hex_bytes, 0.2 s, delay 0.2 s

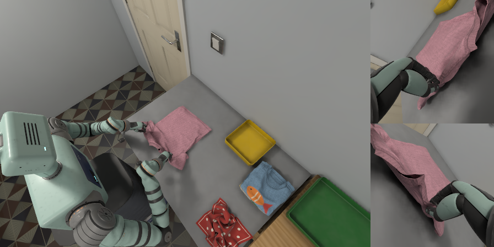R -201 927 282, 5 100 7, 57 -9 82, 0, tips 11 38 102, 14 48 105, 3 45 104. L -357 927 461, 8 100 4, -89 9 -45, 0, tips 11 -37 103, 17 -44 105, 3 -45 104. Base. Camera 983, -10 88 47, 99 11 0

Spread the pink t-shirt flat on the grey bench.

80E7CA88A800800800FFF80080080080080080080080080080B83D88D800800800FF6800800800800800800800800800800800800
